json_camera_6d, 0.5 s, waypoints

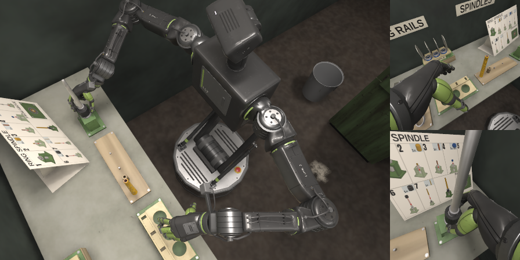R -483 -91 1188, -11 79 60, -99 -12 -1, 52, tips 15 13 124, 24 80 125, 7 80 125, -10 41 66, -22 39 59. L -56 267 880, -23 0 97, 90 -39 22, 96, tips 15 12 123, 21 -106 124, 4 -106 125, -13 -107 122, -28 -104 102. Base. Camera 2005, 5 -41 -91
{"right": {"position": [-0.483, -0.091, 1.188], "rotation": [-0.065, 0.598, -0.799, -0.992, -0.123, -0.012], "gripper": 0.052, "thumb": [0.015, 0.013, 0.124], "index": [0.024, 0.080, 0.125], "middle": [0.007, 0.080, 0.125], "ring": [-0.010, 0.041, 0.066], "little": [-0.022, 0.039, 0.059]}, "left": {"position": [-0.056, 0.267, 0.880], "rotation": [-0.378, -0.922, -0.088, 0.896, -0.388, 0.217], "gripper": 0.096, "thumb": [0.015, 0.012, 0.123], "index": [0.021, -0.106, 0.124], "middle": [0.004, -0.106, 0.125], "ring": [-0.013, -0.107, 0.122], "little": [-0.028, -0.104, 0.102]}, "base": [0.000, 0.000, 0.000]}

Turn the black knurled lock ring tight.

{"right": {"position": [-0.485, -0.091, 1.187], "rotation": [0.433, 0.513, -0.742, -0.885, 0.400, -0.239], "gripper": 0.052, "thumb": [0.014, 0.013, 0.124], "index": [0.024, 0.080, 0.125], "middle": [0.006, 0.080, 0.125], "ring": [-0.010, 0.041, 0.065], "little": [-0.022, 0.039, 0.059]}, "left": {"position": [-0.056, 0.268, 0.880], "rotation": [-0.378, -0.922, -0.089, 0.896, -0.388, 0.216], "gripper": 0.096, "thumb": [0.015, 0.012, 0.123], "index": [0.021, -0.106, 0.124], "middle": [0.004, -0.106, 0.125], "ring": [-0.013, -0.107, 0.122], "little": [-0.028, -0.104, 0.102]}, "base": [0.001, 0.000, 0.000]}
